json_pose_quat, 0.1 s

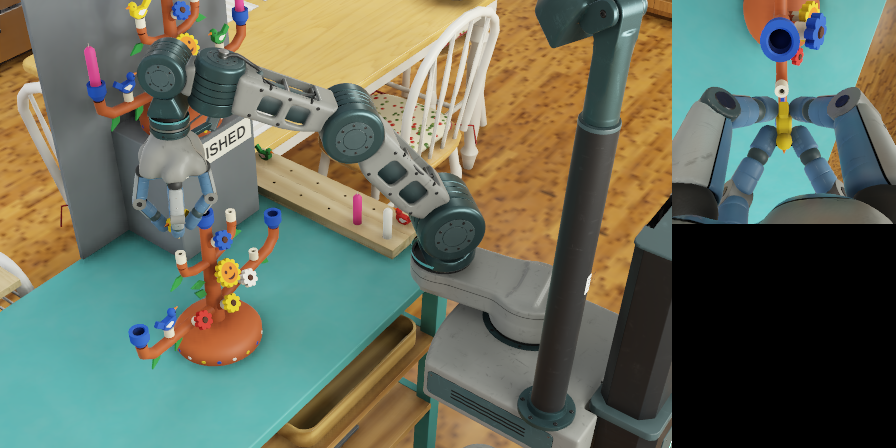R 516 361 1147, -1 9 -100, -76 65 7, 20, tips 0 -20 157, 19 0 157, 0 20 157, -20 0 157. Base. Camera -416 1143 2072, 49 -62 -62, -79 -61 -1
{"arm": {"position": [0.516, 0.361, 1.147], "rotation": [0.013, -0.416, 0.908, 0.044], "gripper": 0.020, "thumb": [0.000, -0.020, 0.157], "index": [0.019, 0.000, 0.157], "middle": [0.000, 0.020, 0.157], "ring": [-0.020, 0.000, 0.157]}, "base": [0.000, 0.000, 0.000]}

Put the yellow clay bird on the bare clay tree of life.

{"arm": {"position": [0.517, 0.361, 1.143], "rotation": [0.016, -0.415, 0.909, 0.045], "gripper": 0.006, "thumb": [0.000, -0.009, 0.153], "index": [0.003, -0.001, 0.149], "middle": [0.002, 0.006, 0.150], "ring": [-0.006, -0.001, 0.150]}}
